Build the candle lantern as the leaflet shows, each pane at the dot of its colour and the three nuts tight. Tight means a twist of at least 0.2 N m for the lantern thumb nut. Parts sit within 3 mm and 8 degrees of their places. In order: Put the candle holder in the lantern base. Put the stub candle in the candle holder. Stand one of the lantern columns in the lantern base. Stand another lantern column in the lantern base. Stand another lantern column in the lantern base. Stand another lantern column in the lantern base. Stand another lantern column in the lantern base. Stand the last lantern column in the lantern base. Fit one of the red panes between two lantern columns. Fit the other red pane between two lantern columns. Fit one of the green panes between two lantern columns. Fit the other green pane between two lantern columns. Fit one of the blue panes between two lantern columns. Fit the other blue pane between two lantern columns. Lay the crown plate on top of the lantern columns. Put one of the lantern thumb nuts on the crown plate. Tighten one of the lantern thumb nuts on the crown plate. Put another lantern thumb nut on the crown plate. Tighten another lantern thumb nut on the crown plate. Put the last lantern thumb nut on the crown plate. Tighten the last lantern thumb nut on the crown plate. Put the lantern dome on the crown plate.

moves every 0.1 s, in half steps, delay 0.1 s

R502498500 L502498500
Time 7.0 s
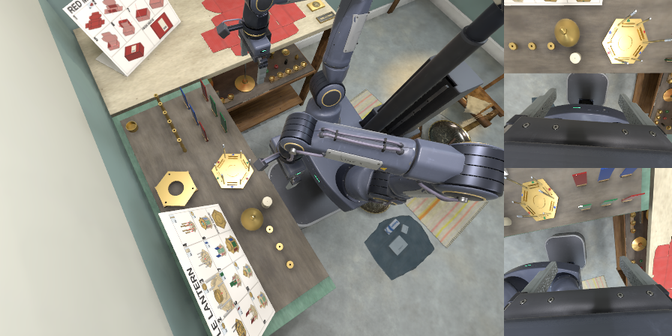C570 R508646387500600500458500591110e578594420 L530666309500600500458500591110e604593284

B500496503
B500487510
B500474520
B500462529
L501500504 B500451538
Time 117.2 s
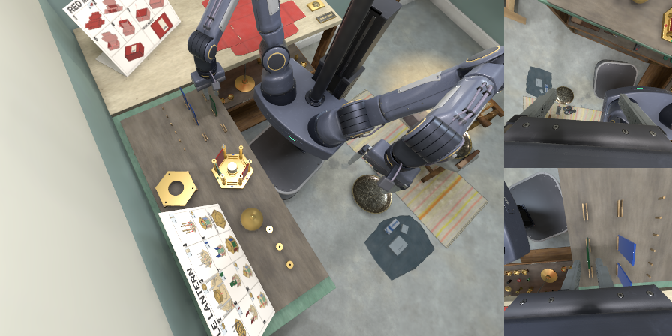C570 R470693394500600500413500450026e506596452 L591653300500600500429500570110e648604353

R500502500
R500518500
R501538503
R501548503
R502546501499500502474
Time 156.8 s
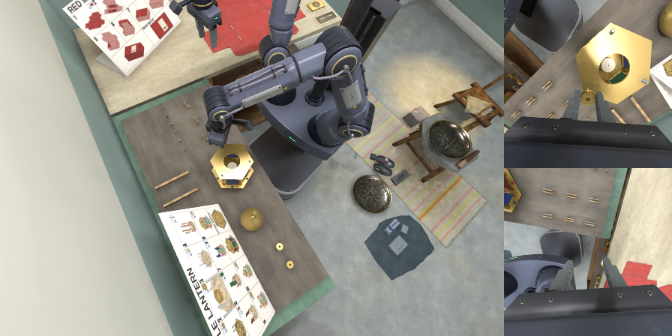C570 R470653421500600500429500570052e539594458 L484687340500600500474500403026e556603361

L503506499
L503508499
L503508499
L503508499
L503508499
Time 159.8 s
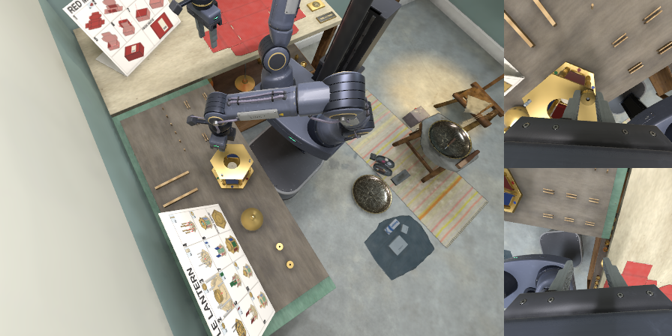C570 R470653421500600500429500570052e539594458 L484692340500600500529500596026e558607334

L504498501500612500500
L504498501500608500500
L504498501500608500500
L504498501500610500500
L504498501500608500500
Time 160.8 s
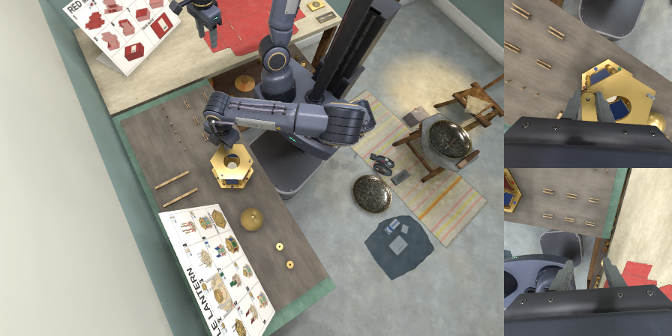C570 R470653420500600500429500570052e539594458 L484692340500600500576500435026e558615320

L504498501500572500510
L504498501500544500508
hold
hold
hold
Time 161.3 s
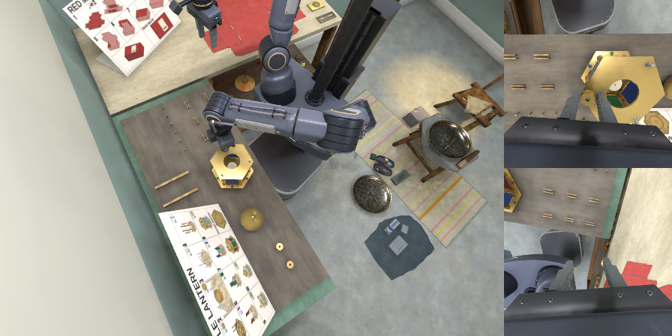C570 R470653421500600500429500570052e539594458 L484692340500600500542500409036e558617317

hold
L500500500500496500500
L502500501500472500500
L502500501500444500500
L503498499500416500500
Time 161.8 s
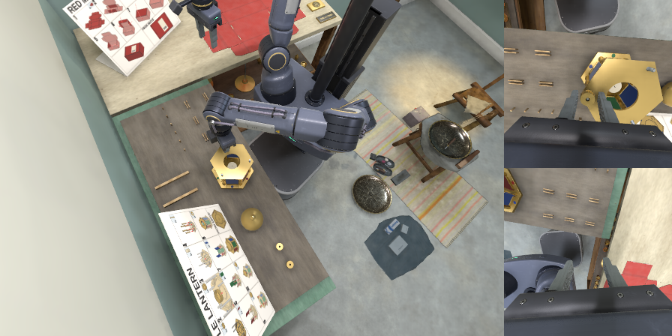C570 R470653420500600500429500570052e539594458 L484692340500600500554500416034e558617318

L503498499500396500500
L503498499500386500500
L502498501500384500500
L502498501500382500500
L502498501500382500500
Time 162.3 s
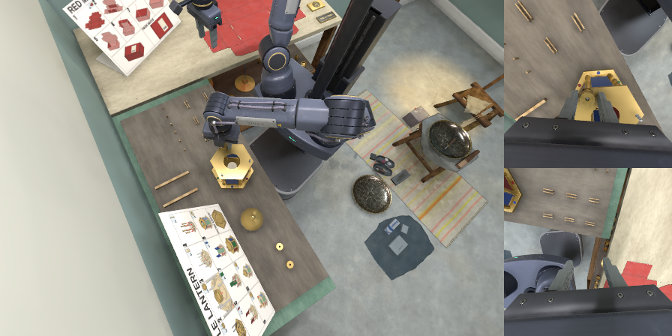C570 R470653420500600500429500570052e539594458 L484692340500600500600500493034e558613324

L503498499500384500500
L503498499500384500500
L503498499500384500500
L503498499500384500500
L503498499500386500500
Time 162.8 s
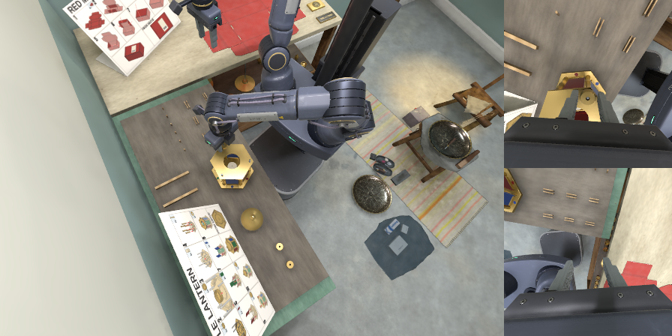C570 R470653420500600500429500570052e539594458 L484692339500600500556500583034e558609331

L502500501500384500500
L502500501500384500500
L502498501500384500500
L503498499500386500500
L503498499500384500500
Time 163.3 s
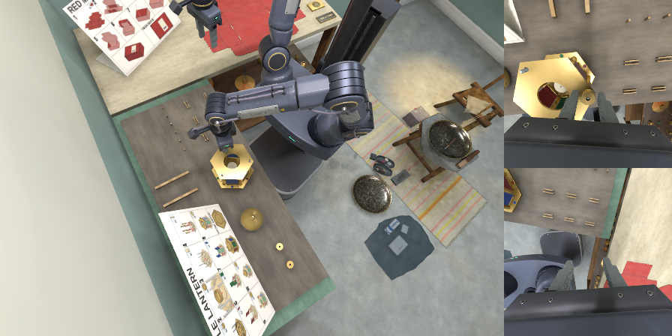C570 R470653420500600500429500570052e539594458 L484692340500600500457500590034e558606339

L503500499500384500500
L502498501500384500500
L503498502500384500500
L504498501500384500500
L503500499500384500500
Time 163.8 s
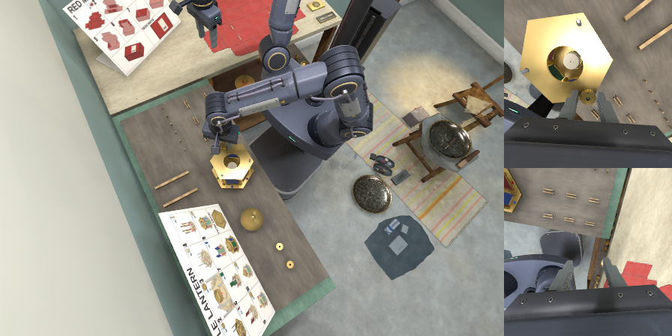C570 R470653421500600500429500570052e539594458 L484692340500600500400500509034e557604348

L503498499500388500466
L502498501500404500500
L503498499500424500500
L503500499500456500500
hold
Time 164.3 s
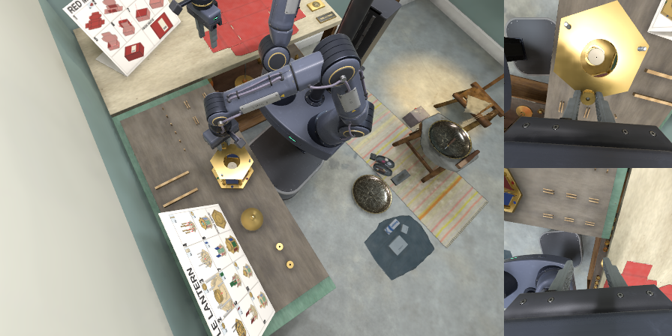C570 R470653421500600500429500570052e539594458 L484692340500600500427500432025e555604356

hold
hold
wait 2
L504500501499526502500
L504500501499558502500
L504500501500588500500
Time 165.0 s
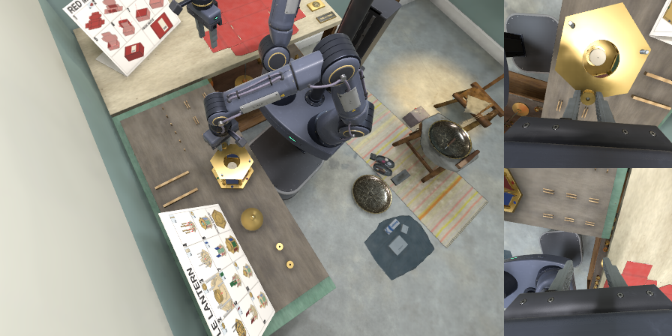C570 R470653421500600500429500570052e539594458 L484692340500600500424500435025e555604356

L504500501500606500500
L504500501500614500500
L504500501500616500500
L504500501500614500500
L504500501500616500500
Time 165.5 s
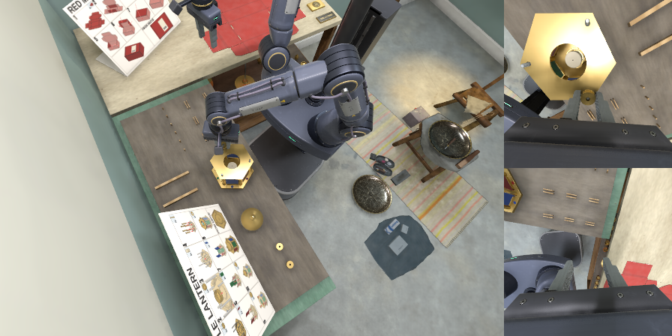C570 R470653421500600500429500570052e539594458 L484692340500600500402500519025e557604348

L504500501500616500500
L504500501501618498500
L504500501501616498500
L504500501500616500500
L504500501500616500500
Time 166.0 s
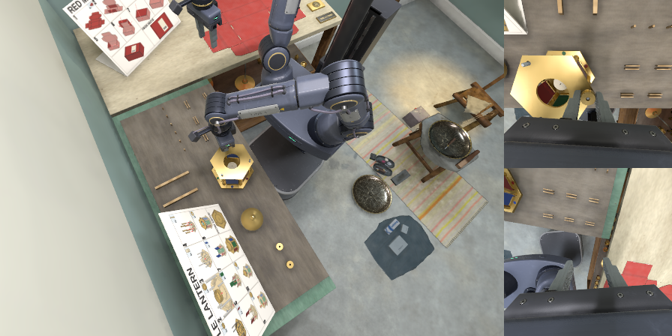C570 R470653421500600500429500570052e539594458 L484692340500600500466500594025e558606339

L504500501500616500500
L504500501500616500500
L504500501500616500500
L504500501500618500500
L504500501500616500500
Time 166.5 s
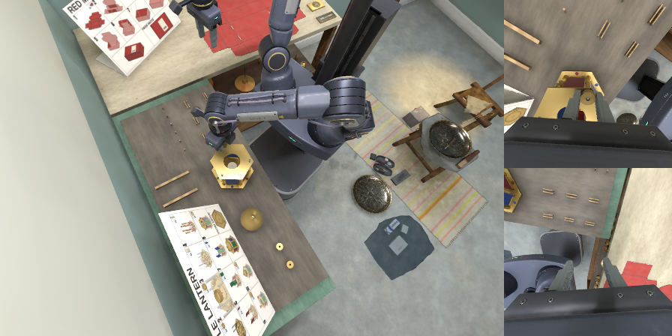C570 R470653421500600500429500570052e539594458 L484692340500600500564500577025e558609331

L504500501500616500500
L504500501500618500500
L504500501500618500500
L504500501500614500500
L504500501500616500500
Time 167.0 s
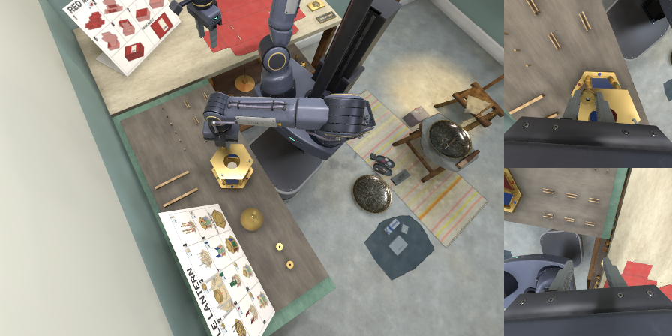C570 R470653421500600500429500570052e539594458 L484692340500600500599500484025e558613324

L504500501500612500500
L504500501500596500500
L504498501500576500510
L504498501500544500509
hold
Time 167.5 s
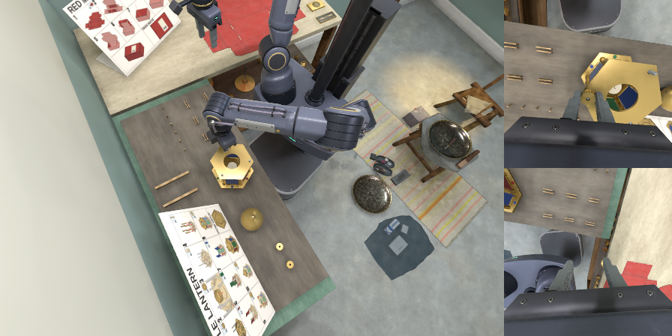C570 R470653420500600500429500570052e539594458 L484692340500600500549500413025e558617318

L503498499500502500500
L502500501500496500500
L502500501500472500500
L502500501500444500500
L503498499500414500500
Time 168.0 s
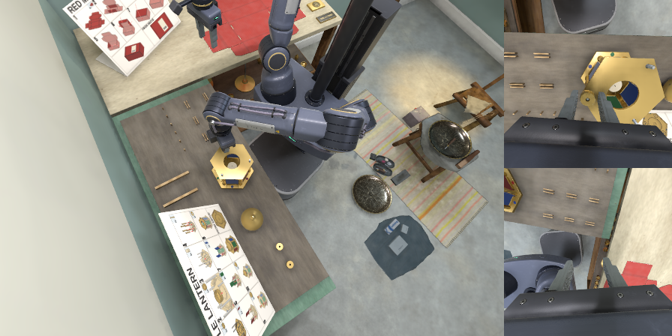C570 R470653420500600500429500570052e539594458 L484692340500600500549500413034e558617318

L503498499500396500500
L502498501500384500500
L502498501500382500500
L503498499500386500500
L503498499500384500500
